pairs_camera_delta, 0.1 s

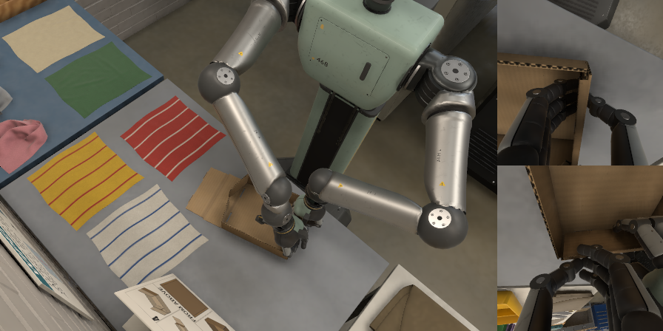R 137 233 1185, 29 51 81, 39 -83 39, 0, tips 0 -4 141, 23 5 144, 0 9 145, -23 4 144. L 171 178 1283, -10 50 86, 90 41 -13, 3, tips 0 12 142, 23 -9 144, 0 -9 145, -23 -10 145. Base. Camera 1202, 8 -50 -86

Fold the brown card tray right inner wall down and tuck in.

R: position x=-2 y=+2 z=+8 rotation rx=+0.3 ry=-0.1 rz=+0.1 thumb thumb_x=+0 thumb_y=+2 thumb_z=+0 index index_x=+0 index_y=+1 index_z=+1 middle middle_x=+0 middle_y=-3 middle_z=+0 ring ring_x=+0 ring_y=+1 ring_z=+1 | L: position x=-1 y=+3 z=+6 rotation rx=+0.1 ry=+0.1 rz=-0.2 grip=-3 thumb thumb_x=+0 thumb_y=-21 thumb_z=-11 index index_x=+0 index_y=+9 index_z=-4 middle middle_x=+0 middle_y=+9 middle_z=-4 ring ring_x=+0 ring_y=+9 ring_z=-4 | base forward=+0 left=+0 turn_left=+0.0
